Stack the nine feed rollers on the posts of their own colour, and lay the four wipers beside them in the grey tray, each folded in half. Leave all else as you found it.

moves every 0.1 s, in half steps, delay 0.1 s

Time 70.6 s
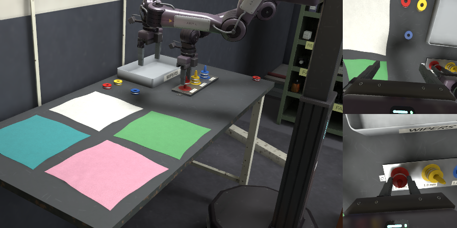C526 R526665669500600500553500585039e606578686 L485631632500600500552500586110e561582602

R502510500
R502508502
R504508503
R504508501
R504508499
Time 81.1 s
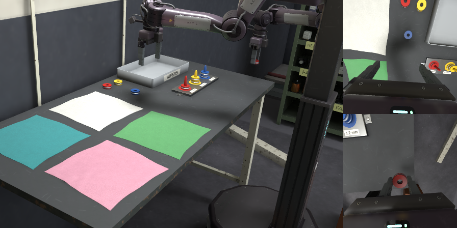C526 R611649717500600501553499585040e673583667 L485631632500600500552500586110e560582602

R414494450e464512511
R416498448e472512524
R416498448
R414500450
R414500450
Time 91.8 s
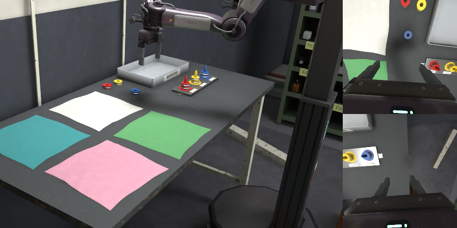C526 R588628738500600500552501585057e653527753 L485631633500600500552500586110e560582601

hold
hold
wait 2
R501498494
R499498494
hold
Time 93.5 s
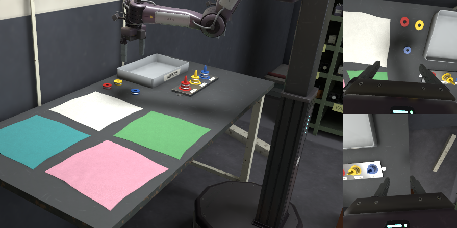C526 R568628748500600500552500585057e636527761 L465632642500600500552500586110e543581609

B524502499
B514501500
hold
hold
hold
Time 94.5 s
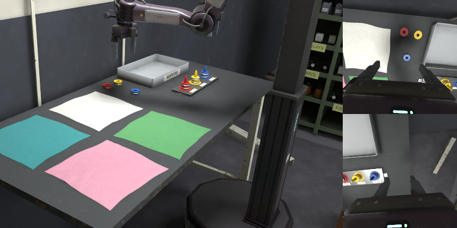C526 R561628751500600500552500585057e626527766 L458631646500600500552500585110e534582615

hold
R503500496 L503500496
R500510498e494514501 L500510498e492510497
R498526498e494530501 L498526498e492526499
R500540498e494542501 L500542498e492538497
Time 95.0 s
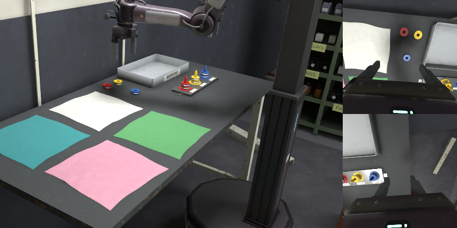C526 R561630751500600500552500585057e626528766 L458633646500600500552500585110e534582615

R500550498e494546499 L500550498e491542491
R500548498e494546499 L503548496e493542491
R503542496e494544499 L503542496e495540495
R503536496e496542499 L503536496e494538499
R503536496e496542499 L501536496e494538499
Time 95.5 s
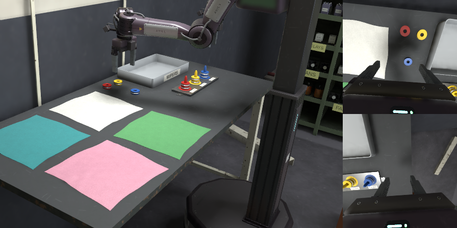C526 R561643751500600500552500585057e626539766 L458646646500600500552500585110e533594613

R500538498e494540501 L500538498e494538499
R500538498e494542501 L500538498e494540499
R500530498e498540500 L500532498e497538506
R502518498e500528500 L502518498e497528510
R500504498 Le495510505
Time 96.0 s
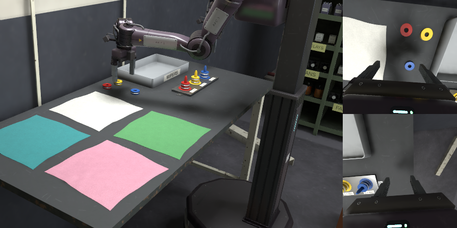C526 R561653751500600500552500585057e626550766 L458656646500600500552500585110e533605614

hold
hold
hold
L500500498
L502500498500500500460
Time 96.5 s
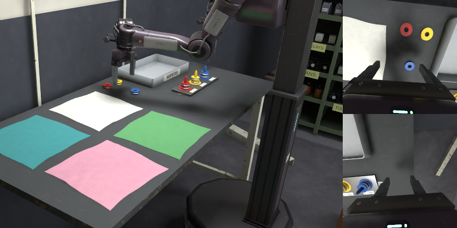C526 R561653751500600500552500585057e626552766 L458656646500600500552500585110e533606615

L508500501500500500460
L518500504500500500460
L527502508
L535506511500500500460
L539512513500500500463
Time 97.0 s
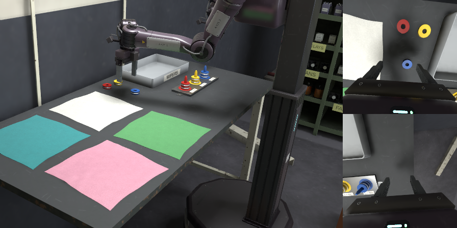C526 R561653751500600500552500585057e626552766 L462657648500600500552500586086e536607616

L539520513
L531530510
L520536505
L510536501
L504530499
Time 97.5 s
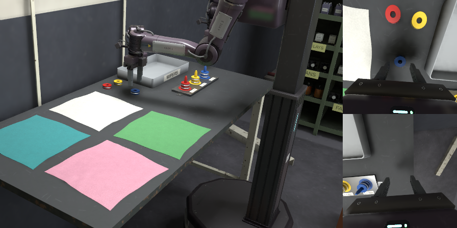C526 R561653751500600500552500585057e626552766 L470664651500600499552501586057e541610611

L502520498502500500500
L502510498
hold
hold
L500498498
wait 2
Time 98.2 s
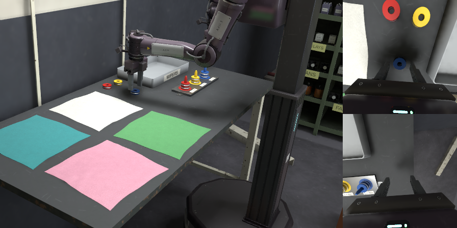C526 R561653751500600500552500585057e626552766 L470668651500600500552500585057e540610607

L501496496
hold
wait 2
L500504498
L500510498
L501520496
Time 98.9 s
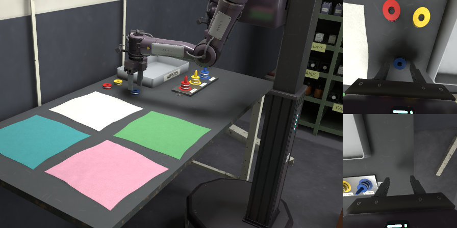C526 R561653751500600500552500585057e626552766 L470668651500600500552500585057e540610607

L501526496
L501522496
L500512498
L502504498500502500500
hold
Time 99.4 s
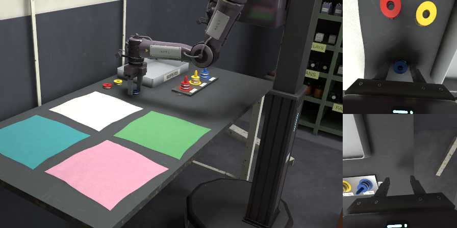C526 R561653751500600500552500585057e626552766 L470674651500600500552500585057e537610602

hold
L500498498500500500474
hold
hold
hold
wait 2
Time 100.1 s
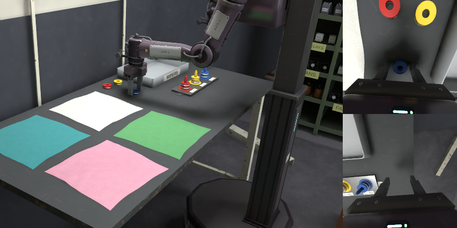C526 R561653751500600500552500585057e626552766 L470674651500600500553500585057e537610602

hold
hold
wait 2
Le486496498
Le475492494
L500500498e465488491
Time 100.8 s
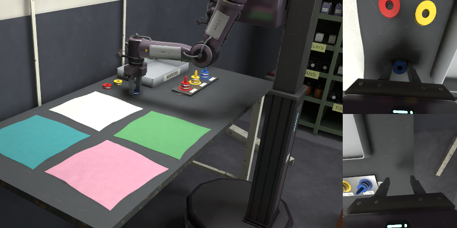C526 R561653751500600500552500585057e626552766 L470674651500600500553500585040e536610602

Le461486489
R500498498 Le460484484
Le458482480
Le457480478
Le457478478
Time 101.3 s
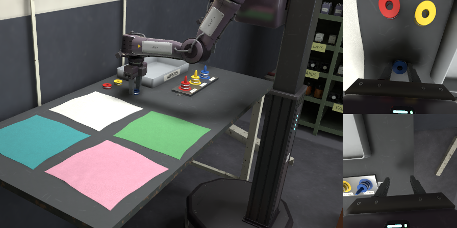C526 R561653751500600500552500585057e626552766 L470674651500600500553500585040e527606598

Le459476478
Le461474478
Le461472478
L500498498e460470480
Le462470483
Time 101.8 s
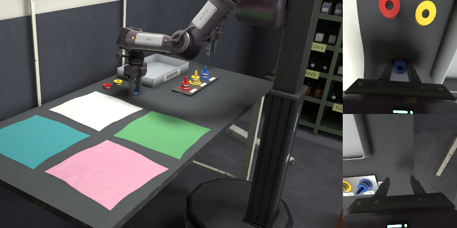C526 R561653751500600500552500585057e626552766 L470674651500600500553500585040e516600592

Le463468487
Le454458483
L500498498e461460489
Le467464493
Le468464498
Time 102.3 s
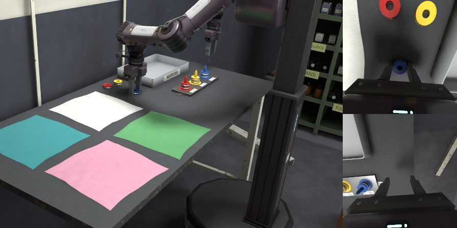C526 R561653751500600500552500585057e626552766 L470674651500600500553500585040e507591588

Le460454496
Le466458499
Le463450505
Le453434506
Le464446509
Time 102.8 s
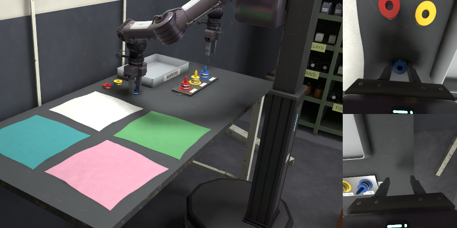C526 R561653751500600500552500585057e626552766 L470674652500600500553500585040e500583587

R502500500 L502490498e481468505
R504498501 L502476498e488478500
R507498505 L503454496e489478492
R509498509 L502432498e487472490
R510498514 L509416505500508500500e481456493
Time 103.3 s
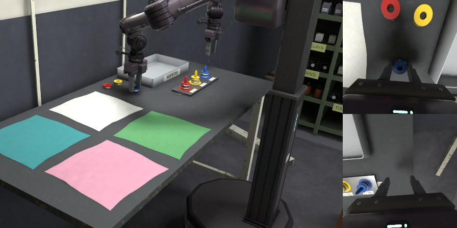C526 R562653752500600500552500585057e627551766 L470669651500600500553500585040e494573586

R512498516 L520410515500516500500e475440503
R512498516 L544428530500520500500e475440521
R512500516 L568456548500522500500e478450541
R514500516 L581480558500524500500e484462560
R514498518 L583492560500524498500e488466571
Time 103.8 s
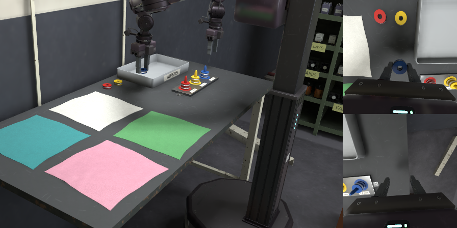C526 R564653756500600500552500585057e630550765 L479650658500600500564500577040e488559588

R512498516 L584498560500524498500e496482574
R512498516 L583498558500522500500e504498575
R510498514 L585498558502522500500e507492580
R509498511 L583498558502524500500e512490585
R507498507 L583498558500524500500e519500581
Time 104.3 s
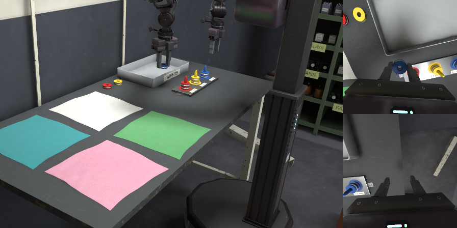C526 R567653762500600500552500585057e633549765 L502650675500600500579500561040e487554607

R506498503 L583498560500522500500e525506580
L583498558502522498500
R500498498 L583498558502524498500
L583498558500524500500
L583498558500522500500
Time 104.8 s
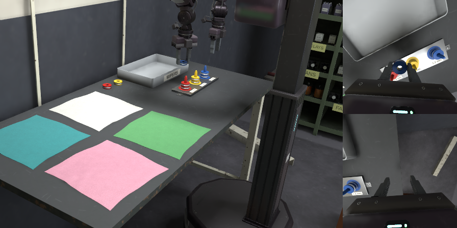C526 R568653763500600500552500585057e634549765 L525650692501600500591499542040e494555629

L585498558502522500500
L583498558502522500500
L574504551500514500500e563502567
L561512541e559504555
L539518526502500500500
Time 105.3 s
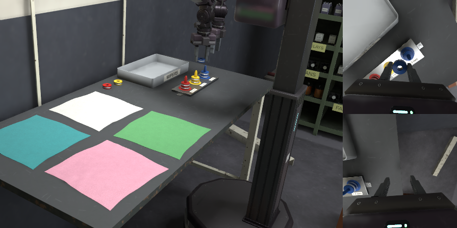C526 R568653763500600500552500585057e634549765 L547650708500600500597500524040e510557649

L517522508
L502514498
hold
L500498498
L502498498
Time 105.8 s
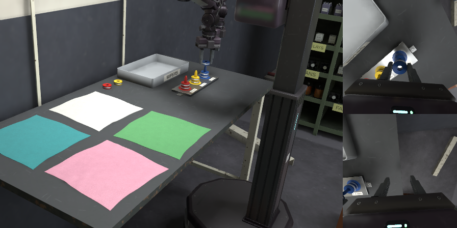C526 R568653763500600500552500585057e634549765 L552654712500600501597500524040e515559653

hold
hold
L501498496
L501498494
hold
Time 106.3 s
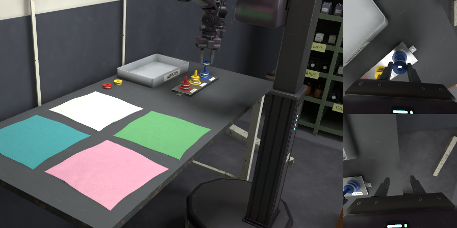C526 R568653763500600500552500585057e634549765 L552655712500600501597500523040e515559653

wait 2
L500500498
L501504496498500500500
L501508494
L501508496
L500508498
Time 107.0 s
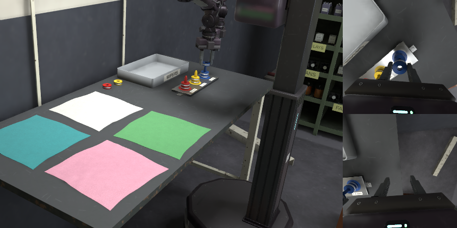C526 R568653763500600500552500585057e634549765 L552656711501600500597500524040e516560653

L500510498
L501510496
L501508496
L500508498
L503510496
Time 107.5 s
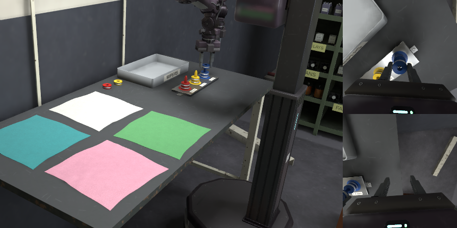C526 R568653763500600500552500585057e634549765 L552659711500600500597500523040e517562653

L501510496
L501510496
L501508496
L503508496
L502510498
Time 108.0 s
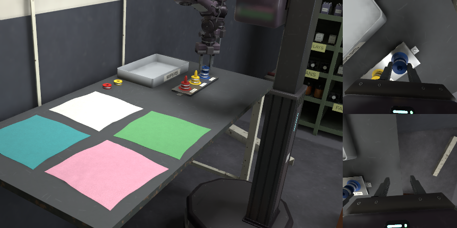C526 R568653763500600500552500585057e634549765 L552662711500600500597500523040e518563653

L501508496
L501502496
hold
hold
L501498496500500502517
hold
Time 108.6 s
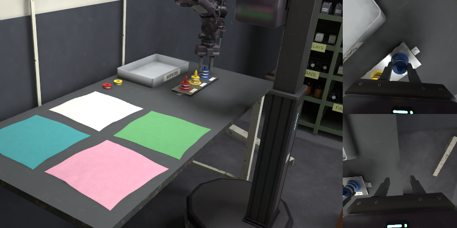C526 R568653763500600500552500585057e634549765 L552664711500600500597500524040e518564653

L503498496500500500500
hold
hold
L500498498
hold
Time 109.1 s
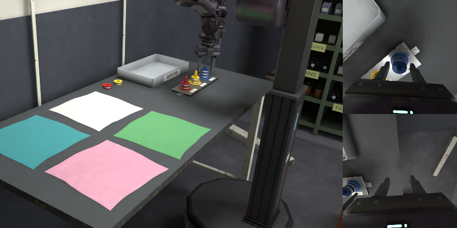C526 R568653763500600500552500585057e634549765 L552664711500600500597500523057e519564653

hold
L500488498
L501474496
L499452496
L491436495
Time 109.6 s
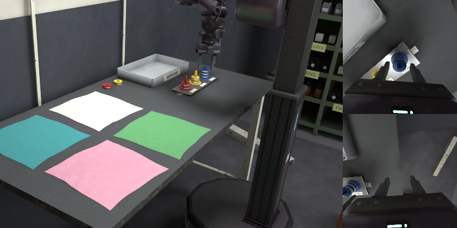C526 R568653763500600500552500585057e634549765 L552660711500600500597500524057e518563653

L462444485e464464485
L431464472
L412484466500496500500
L406494465500494500500
L406500465500490500500
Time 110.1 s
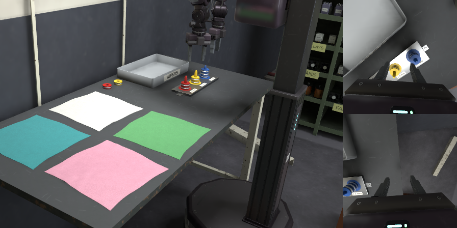C526 R568653763500600500552500585057e634549765 L536650706500600500597500525057e506556646

L408500465500488500500
L408498465500486500500
L406498465500486500500e470486455
L404498464500486500500e474486456
L404498464500486500500e479490463
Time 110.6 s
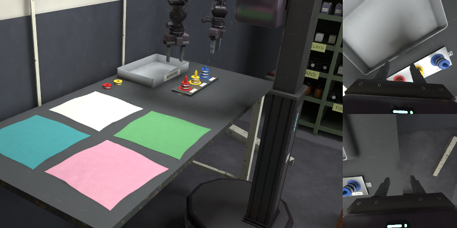C526 R568653763500600500552500585057e634549765 L510650697500600500593500537057e495553632

L406500465500486500500e483492465
L406500465500486500500e486492470
L406498465500486502500
L408498465502488502500
L408498465502488500500
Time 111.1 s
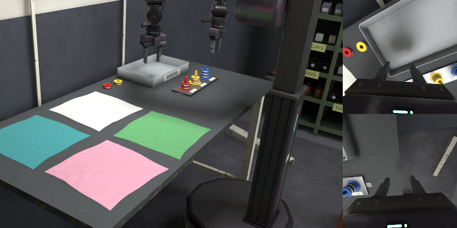C526 R568653763500600500552500585057e634549765 L484650688500600500587500549057e490551621

L406498463500486500500
L406500465500486500500
L408506465500486500500
L416526468500488502500
L429546472500490502500
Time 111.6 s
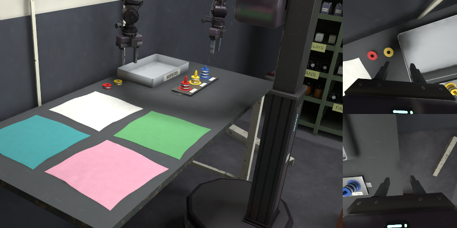C526 R568653763500600500552500585057e634549765 L458651679500600500580500559057e489551618

L454562481
L477566489
L495550493
L501530496
L503512496
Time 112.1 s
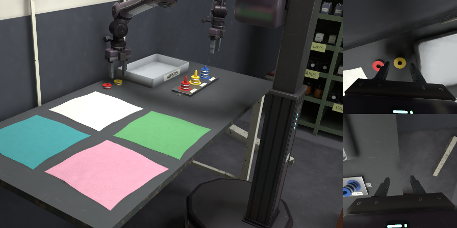C526 R568653763500600500552500585057e634549765 L449666676500600500579500562057e497562630

hold
hold
hold
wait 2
L507496493
L509496491
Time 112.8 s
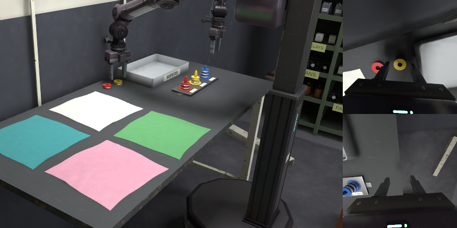C526 R568653763500600500552500585057e634549765 L448668676500600500579500562057e499564632

hold
hold
L505496495
hold
L505498495
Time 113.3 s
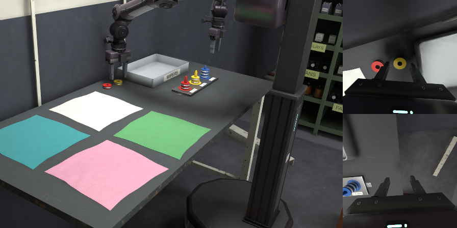C526 R568653763500600500552500585057e634549765 L449668676500600500579500562057e497563630

L505504495
L505510495502498500500
L505522495e526524530
L505526493e539532542
L506518497500500500500e534524533
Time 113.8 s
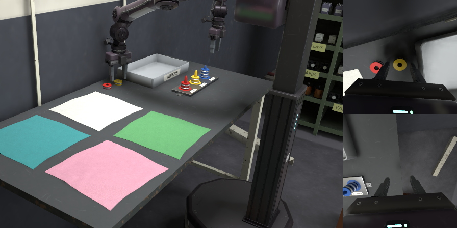C526 R568653763500600500552500585057e634549765 L449671676500600500578500563057e500565632

L505508495e518512517
L505502495
hold
hold
L505496493500500500474
